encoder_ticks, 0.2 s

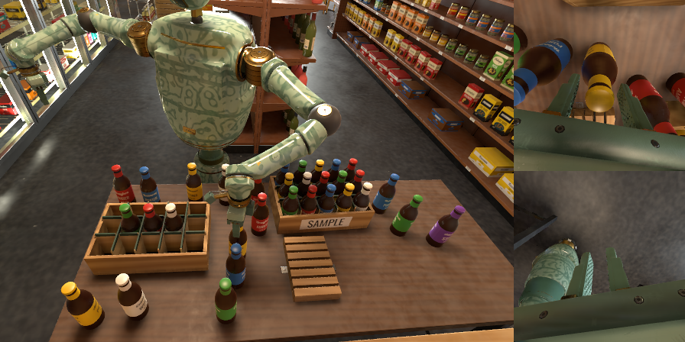R joints 74 101 -88 84 122 -89 29, 265 -665 261, -1 1 -100, -35 -94 0, 20. L joints 79 65 -100 103 102 -82 -11, 414 361 174, 0 0 -100, -96 -27 0, 52. Torso joints 434. Base. Camera 906 602 898, -70 -27 -66, -42 91 6
2890,3200,1051,3005,3433,1038,2376,20,2948,2788,906,3218,3206,1119,1927,52,434,0,0,2048

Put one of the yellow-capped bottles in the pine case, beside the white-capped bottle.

2890,3199,1051,3005,3433,1038,2376,20,2945,2785,907,3214,3205,1121,1925,12,434,0,0,2048
